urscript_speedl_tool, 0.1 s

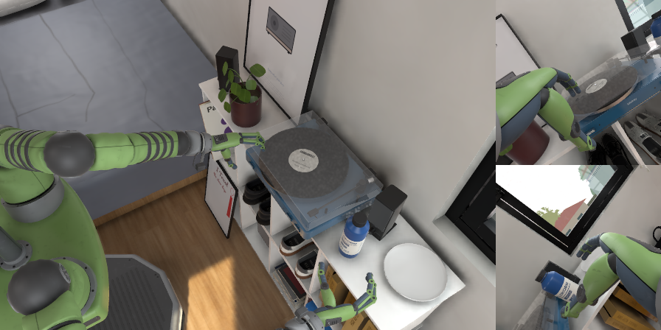R 224 1023 425, 30 12 95, 95 -1 -30, 108, tips 15 -21 142, 23 102 144, 6 102 144. L -31 1045 839, 52 84 16, -80 54 -26, 100, tips 15 18 143, 23 -98 144, 6 -97 144. Camera 1158, -2 79 61, 100 3 0

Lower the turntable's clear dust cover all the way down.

speedl(in_tool([0.000, 0.000, 0.000, 0.00, 0.00, 0.00]), a=5) # right
rq_move(22) # right
set_thumb([0.000, 0.000, 0.000]) # right
set_index([0.000, 0.000, 0.000]) # right
set_middle([0.000, 0.000, 0.000]) # right
speedl(in_tool([0.025, 0.004, -0.217, 0.00, 0.00, 0.00]), a=5) # left
rq_move(37) # left
set_thumb([0.000, 0.000, 0.000]) # left
set_index([0.000, -0.015, -0.001]) # left
set_middle([-0.001, -0.028, -0.001]) # left
